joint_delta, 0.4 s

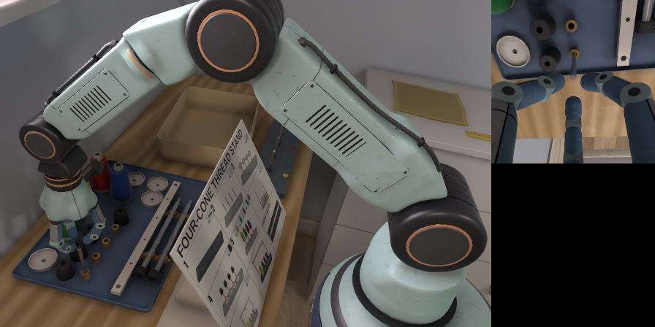R joints -2 43 85 0 45 -143, 572 25 130, 2 0 -100, -83 56 -1, 20, tips 0 -18 147, 15 9 147, -15 9 146. Torso joints 305. Base. Camera 185 462 751, 13 -78 -61, -96 -24 10

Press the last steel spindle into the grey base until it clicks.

R500525499500477500499t500500500i500500500m501499500 B500500500
